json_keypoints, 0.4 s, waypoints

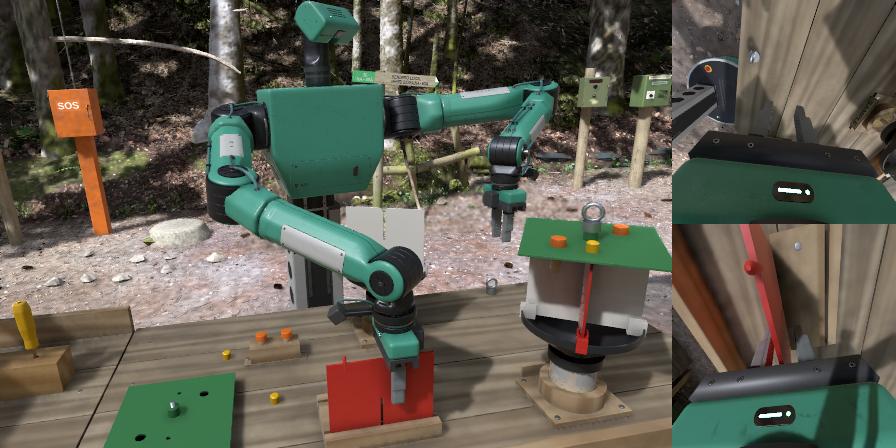R 758 -91 877, -1 0 -100, -99 15 1, 29. L 440 349 987, 0 0 -100, 100 -5 0, 32. Base. Camera 1353 -361 1368, -91 28 -29, 30 95 -4
{"right": {"points": [759.2, -90.6, 996.5, 782.7, -94.2, 876.4, 734.0, -87.0, 876.7]}, "left": {"points": [439.8, 349.1, 1106.9, 466.0, 347.5, 986.9, 414.3, 349.8, 986.8]}, "base": [0.0, 0.0, 0.000]}

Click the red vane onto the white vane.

{"right": {"points": [759.0, -91.1, 989.4, 782.7, -94.8, 869.3, 734.0, -87.5, 869.5]}, "left": {"points": [439.8, 349.2, 1106.8, 466.0, 347.6, 986.9, 414.4, 349.9, 986.7]}}
